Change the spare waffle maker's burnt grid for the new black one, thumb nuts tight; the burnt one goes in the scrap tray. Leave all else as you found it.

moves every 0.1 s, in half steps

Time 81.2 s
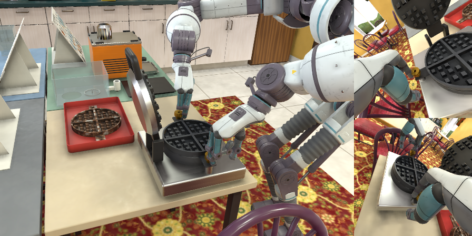C530 R511631495500600500492500400023t521528653i522588655m509554593e519569634 L539631425500600500590500543027t522472653i521405656m508446593e649523380

R475500486i498507500 L472502510i500499500
R474500493 L479500514i500502499
R476500497i499498500 L485500516i500504499
R477500501i499495500 L491500519i501506499
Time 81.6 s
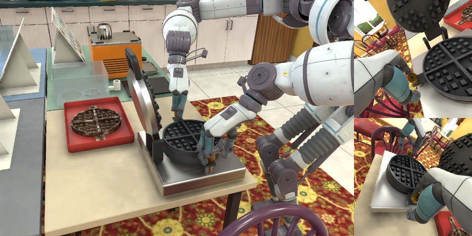C530 R506631493500600500492500400028t521527653i521597655m509554593e518569631 L534631427500600500590499543028t522472653i521403655m508446593e648533378

R478500507i500493500 L494500522i501508499
R479500511i500493500 L497500524i501509499
R482500516i500492499 L504500525i501511499
R487502520i500491499 L511500524i501512499
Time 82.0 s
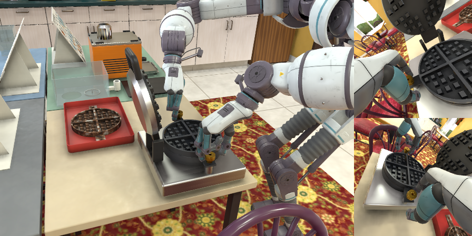C530 R502631494500600500491500400027t521527653i521594655m509554593e518569632 L533631431500600500590500543028t522472653i521403655m508446593e647541378

R491502524i500490499 L518500522i502514499
R498500528i501490499e505492524 L525500520i502516499
R506498529 L530500514i501516498
R515498525i500492498 L530500503i500511498
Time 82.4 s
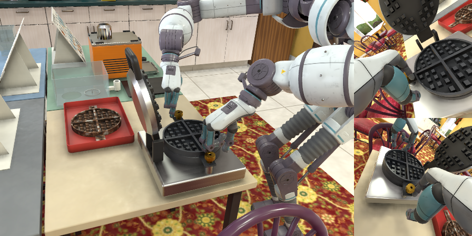C530 R500631499500600499491500400025t521527653i522590655m509554593e520568637 L537631435500600500591500542021t522472653i524417654m508446593e647538378

R526500519 L527500492i499504499
R537500510i501489498 L523500478i499500500
R547502502 L521500468i498496501
R546504494 L515500462i498493501
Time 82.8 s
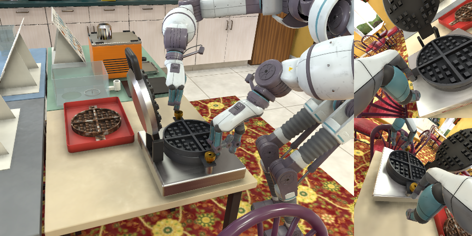C530 R505630502500600499490499401019t521527653i524578653m509554593e521569640 L541631432500600500591500542018t522472653i524423653m508446593e648525380

R539506487i498505501 L508502461i498490502
R522506479i498507502 L494504468i497489502
R507504471i498509502 L479504475i497489501
R493500469i498509501e489494468 L470504486i497489501e490524493
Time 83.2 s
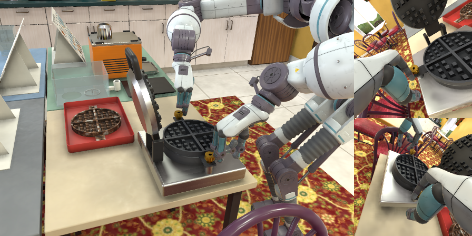C530 R511631498500600499491499400019t521528653i523580654m509554593e520570637 L542631426500600500590500543020t522472653i523417654m508446593e649519381

R484502470i498510501 L464504494i498489501e488538492
R479502475i498510501 L468504503i498491500
R475502483i497510501 L471502511
R471500484i497509501 L478500515
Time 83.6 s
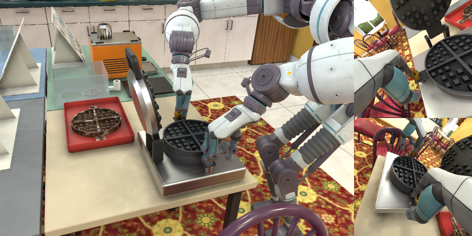C530 R509631493501600500492500400024t521528653i523590655m509554593e518569632 L536631425500600500590500543027t522472653i521405655m508446593e647527379

R468502479 L482500519i499503500
R478502480i498500500 L488500516i500505500
Ri499498500 Li500507500
R499502499i499498499 Li500509499
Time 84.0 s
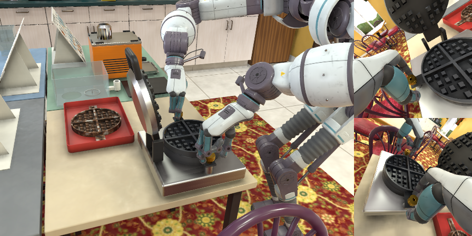C530 R505631490501600500491500400025t521527653i522592655m509554593e518570628 L533631428500600500590500543027t522472653i521404655m508446592e647534378

Ri499498499 Li500510499
Ri499498499 Li501511499
R500502503i499497500 Li501512499
R494502516 L501500511i501513499
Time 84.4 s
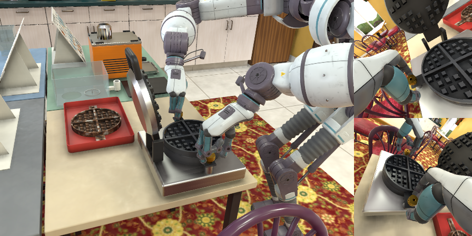C530 R505631490500600499491499400025t521527653i522591655m509554593e518570628 L533631427500600500590500543026t522472653i521406655m508446592e647534378

R487502529i499497500 L500500521i501513498
R484502532i499497500 L503500527i501514498
R486504525i499496499e502490515 L508502527i502516498
R481504524i500492499e502492515 L517502523i502517497
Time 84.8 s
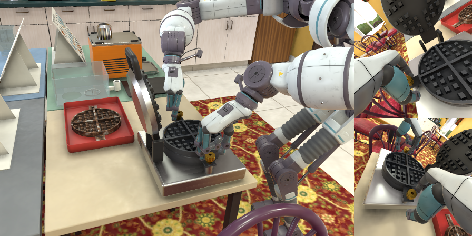C530 R502631494500600499491499400026t521527653i521594655m509554593e519569633 L533631431500600500590500543026t522472653i521406655m508446592e647541378

R483498525i500491499 L524500519i502517497
R493496531i500494499 L530500514i501516497
R504496534i500499500 L530500509
R520500529i500502500 L527500497i499503499
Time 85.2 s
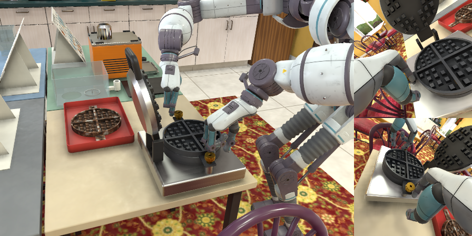C530 R500631501500600500491500400022t521527653i523585654m509554593e520569638 L538631435500600500591500542018t522472653i524423653m508446592e647536378

R529502519 L522502488i499492502
R540502507i500503500 L519500477i498489502
R549502496e502500504 L517500469i498488502
R550502486i499504501e497496494 L514502461i497487502
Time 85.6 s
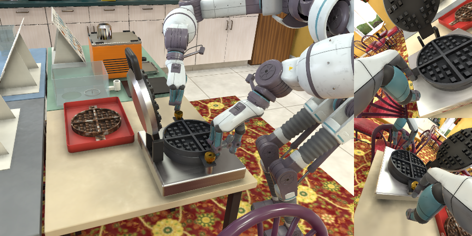C530 R506631504500600499490499401022t521528653i523584654m509554593e521569642 L542631432500600500591500542018t522472653i524421653m508446593e647522380

R541502475i499506501 L505506459i497486502
R521502465i499505501 L490508466i497486501
R505502459 L472508477i498488501
R493502461i500499500 L466506490i498491500
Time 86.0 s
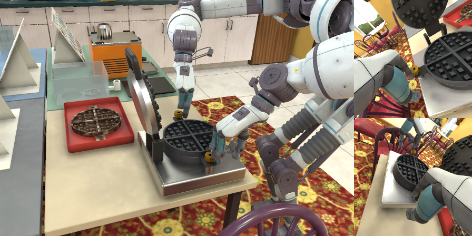C530 R512631497500600500491500400024t521528653i522590655m509554593e520570636 L541631425500600500590500543022t522472653i522413655m508446593e648518381

R488500462 L464504497
R479500467 L463504504i497485501e487552491
R473504473 L464506510i497481502
R465504484 L465504520i497479502
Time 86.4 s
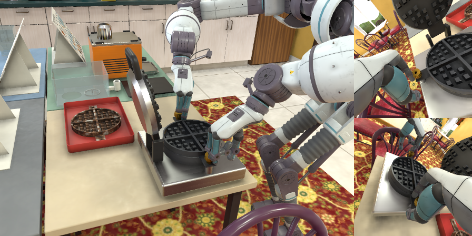C530 R511631491500600500491500400023t521528653i522586655m509554593e518570629 L538631424500600500590500545019t522472653i523421653m508446593e647523380

R464504492499498499500 L466504526500502500500i496475502
R470504494500486500500i499507501 L456502519501492499500i496473502
R479502494500474500500i499508501e494492480 L448500509500482497500i497476501
R490500496500478500500e495492487 L471502496501482496500i500501500
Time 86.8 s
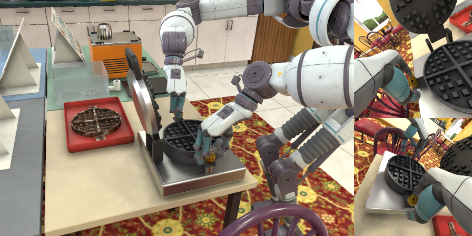C530 R504631490500600500500500400024t521528653i522589655m509554593e517569627 L530631427500600500586500552031t522472653i520396655m508446593e646543378

R504496496500490500500i500501500 Li502513500
Ri500499500 Li502516500
Rt500501501i500498500 Lt500499500i501496499
Rt500504501i500496500 Lt500496500i500493499
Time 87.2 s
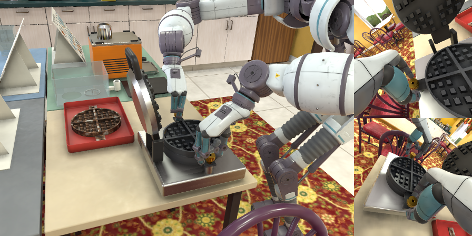C530 R505630489500600500505500400023t521528653i522587655m509554593e517569626 L530630426500600500584500555025t522472653i522407655m508446593e647550378

Ri501495500 Li499496499
Rt501505500i501494500 Li500505500
Rt500506500i500495500 Lt500496500i500505500
Ri500495500 Lt499496500i500505500
